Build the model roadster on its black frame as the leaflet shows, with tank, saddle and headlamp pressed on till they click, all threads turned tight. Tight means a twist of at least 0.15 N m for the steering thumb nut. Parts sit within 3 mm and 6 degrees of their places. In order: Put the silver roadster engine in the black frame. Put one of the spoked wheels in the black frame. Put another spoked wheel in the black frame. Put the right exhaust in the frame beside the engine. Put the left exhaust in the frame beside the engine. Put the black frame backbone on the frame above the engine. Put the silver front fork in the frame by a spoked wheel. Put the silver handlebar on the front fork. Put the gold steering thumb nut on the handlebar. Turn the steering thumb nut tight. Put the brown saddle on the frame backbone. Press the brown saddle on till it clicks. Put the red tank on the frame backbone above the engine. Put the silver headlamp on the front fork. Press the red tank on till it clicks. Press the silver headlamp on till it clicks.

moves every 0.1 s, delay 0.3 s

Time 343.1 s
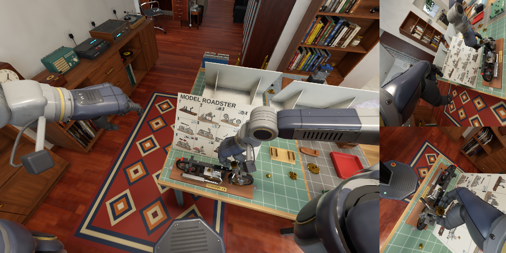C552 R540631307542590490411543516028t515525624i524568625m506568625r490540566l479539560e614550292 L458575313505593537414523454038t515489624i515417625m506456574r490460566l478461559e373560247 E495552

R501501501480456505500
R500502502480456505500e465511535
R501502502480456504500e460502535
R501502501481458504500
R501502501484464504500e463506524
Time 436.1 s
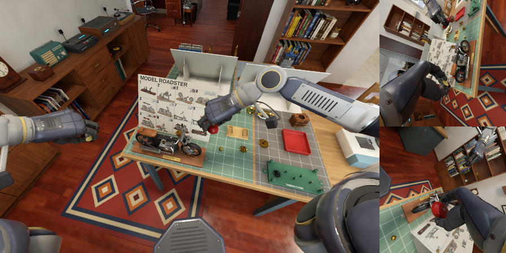C552 R513608334484596525409496459036t516521624i523572625m506572625r490543556l478542551e603565299 L419595313490593536413510451015t515467624i524438625m506437625r490457556l478458551e372576219 E495552

R456517513503472501500e454509528
R456517514504473502500e449508525
R456517514504473503500e447506520
R458519514504474503500e445505515
R467524512504480502500e457507507
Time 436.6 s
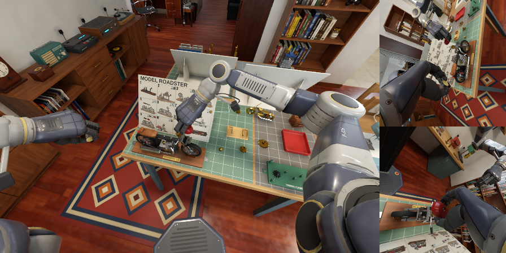C552 R489618340472595516442496419036t516521624i523572625m506572625r490543556l478542551e574572318 L419596313490593536413510451015t515467624i524438625m506437625r490457556l478458551e372577218 E495552

R478529508503487502500e473509502
R489528505502494501500
R496522504
R499512503t502531490
hold
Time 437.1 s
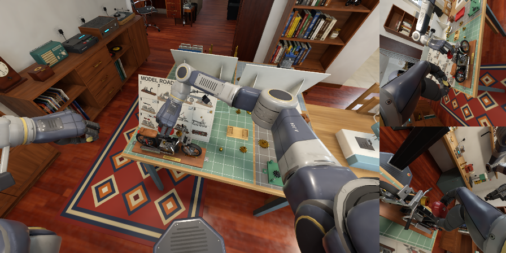C552 R472630344463593508476499403036t516521624i523572625m506572625r490543556l478542551e550576322 L419596312491593536413510451015t515467624i524438625m506437625r490457556l478458551e372576218 E495552

hold
hold
R500502502500499500500
R502502501
R503502501500499499500
